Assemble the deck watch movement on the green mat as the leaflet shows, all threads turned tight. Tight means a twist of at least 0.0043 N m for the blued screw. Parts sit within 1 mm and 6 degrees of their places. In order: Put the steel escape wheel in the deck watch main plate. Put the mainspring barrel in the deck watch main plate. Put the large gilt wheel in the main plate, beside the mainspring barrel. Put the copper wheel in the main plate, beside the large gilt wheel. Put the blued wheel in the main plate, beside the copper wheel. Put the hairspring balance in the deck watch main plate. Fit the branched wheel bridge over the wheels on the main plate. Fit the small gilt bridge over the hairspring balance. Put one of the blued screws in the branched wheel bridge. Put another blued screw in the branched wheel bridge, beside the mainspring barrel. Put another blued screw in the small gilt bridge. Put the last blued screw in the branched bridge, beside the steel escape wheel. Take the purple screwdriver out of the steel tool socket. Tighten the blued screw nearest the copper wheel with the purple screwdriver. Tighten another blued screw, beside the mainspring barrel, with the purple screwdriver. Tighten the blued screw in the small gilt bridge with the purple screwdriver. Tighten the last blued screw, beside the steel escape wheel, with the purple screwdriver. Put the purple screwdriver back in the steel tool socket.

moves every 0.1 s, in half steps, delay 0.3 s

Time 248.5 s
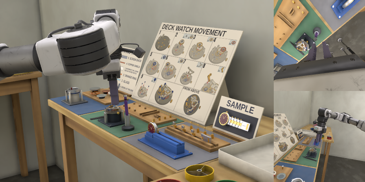C515 R478588568506600502501502400028e471534475

R473448478511500482500
R477448477511500482503
R480452477510500484500e473492466
R482456479507500486500
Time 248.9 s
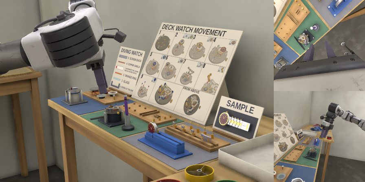C515 R471577564521597511502511401037e464528466

R486464481506500489500
R491470484505500490500
R495484491
R499496498502500499503
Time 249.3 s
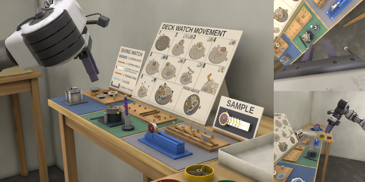C515 R467567559532593518504517402040e459526459

R500500500
hold
R500500500
hold
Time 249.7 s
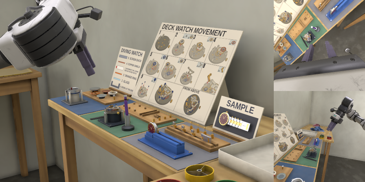C515 R466564557535592520505519402040e457526458

hold
hold
hold
hold
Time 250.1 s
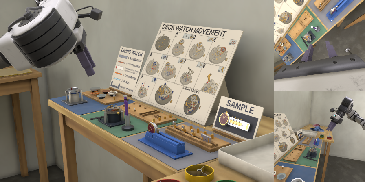C515 R466564557535592520505519402043e457526458

hold
hold
hold
hold
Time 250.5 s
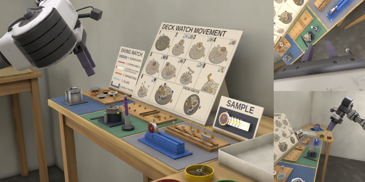C515 R466564557535592520505519402043e457526458

done
